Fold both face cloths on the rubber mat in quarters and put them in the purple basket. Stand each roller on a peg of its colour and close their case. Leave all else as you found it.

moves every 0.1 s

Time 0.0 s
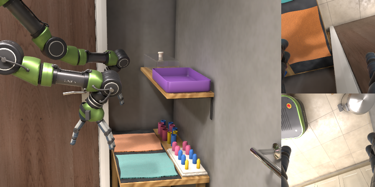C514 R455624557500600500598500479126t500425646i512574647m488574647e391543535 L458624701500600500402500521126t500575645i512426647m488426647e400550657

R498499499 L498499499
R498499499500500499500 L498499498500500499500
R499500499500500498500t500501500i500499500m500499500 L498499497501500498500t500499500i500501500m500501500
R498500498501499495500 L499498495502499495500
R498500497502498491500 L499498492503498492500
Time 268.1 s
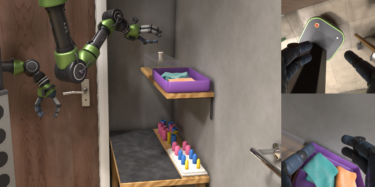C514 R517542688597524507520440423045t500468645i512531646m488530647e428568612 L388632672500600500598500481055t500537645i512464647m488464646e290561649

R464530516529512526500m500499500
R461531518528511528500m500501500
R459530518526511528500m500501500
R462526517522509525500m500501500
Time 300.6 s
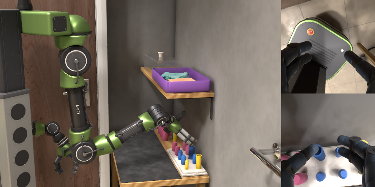C514 R557654645575565509512500401033t500474646i512524646m488525647e440648599 L406710676500600500598500481055t500537645i512464647m488464646e308638652

R485499545501491500500t500499500
R485500545501491500500t500498500i500502500m500502500
R485500545501492501500t500499500
R485501545500492501500t500499500i500502500
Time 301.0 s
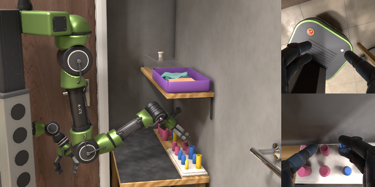C514 R552654661574566517522501402036t500473646i512526647m488526647e441647600 L406710676500600500598500481055t500537645i512464647m488464646e308638652

R485501545500492501500t500499500
R485501545500491500500t500498500m500501500
R485500544500491500500i500501500
R485501544500491500500i500501500m500502500
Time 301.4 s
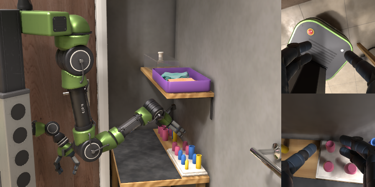C514 R547655676571566524531500405038t500471646i512527647m488527647e444647603 L406710676500600500598500481055t500537645i512464647m488464646e308638652

R485501545500492501500i500501500
R485502545500492501500t500499500i500501500
R485502545500492501500i500501500
R485502544500492500500
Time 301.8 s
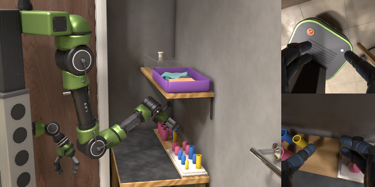C514 R542656692568567530540500408040t500470646i512528647m488528647e447646607 L406710676500600500598500481055t500537645i512464647m488464646e308638652

R485502544500492500500
R485502544500492500500
R485503543500492500500
R486504542501492500500
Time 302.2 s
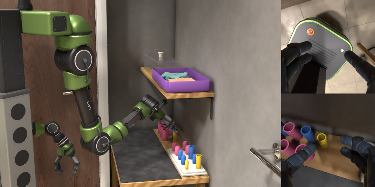C514 R538657708565567536548500412041t500470646i512528647m488528647e451645613 L406710676500600500598500481055t500537645i512464647m488464646e308638652

R487506539501492500500
R488509535500493500500
R490512529500494500500
R492516522
